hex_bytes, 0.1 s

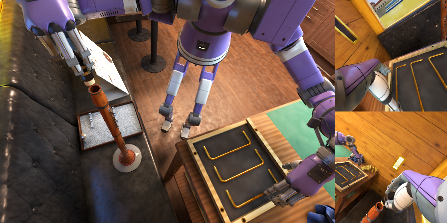R -150 239 243, 15 96 -23, 46 -27 -84, 15, tips 15 30 124, 27 58 125, 6 62 125, -10 43 56. L 385 489 67, 1 100 0, 72 -1 70, 96, tips 15 12 123, 21 -106 124, 4 -106 125, -13 -107 122. Base. Camera 936, 8 86 51, 100 -9 0

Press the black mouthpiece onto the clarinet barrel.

80880181C8028037F0FF0800800800800800800800800800800800800800800800800800800000800800800800800800800800800800800800800800800
